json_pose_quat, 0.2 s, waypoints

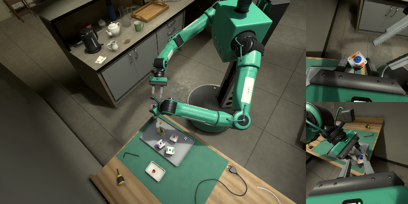R 621 364 982, 20 81 -56, 97 -24 -1, 38. L 647 402 912, 42 -51 -75, -76 -65 1, 54. Camera 608 938 1735, 4 -58 -81, -99 6 -10
{"right": {"position": [0.621, 0.364, 0.982], "rotation": [0.291, -0.697, -0.541, -0.369], "gripper": 0.038}, "left": {"position": [0.647, 0.402, 0.912], "rotation": [0.155, 0.849, -0.391, 0.321], "gripper": 0.054}}

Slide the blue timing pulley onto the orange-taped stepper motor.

{"right": {"position": [0.616, 0.371, 0.984], "rotation": [0.270, -0.732, -0.493, -0.386], "gripper": 0.042}, "left": {"position": [0.656, 0.432, 0.913], "rotation": [0.130, 0.877, -0.323, 0.332], "gripper": 0.044}}
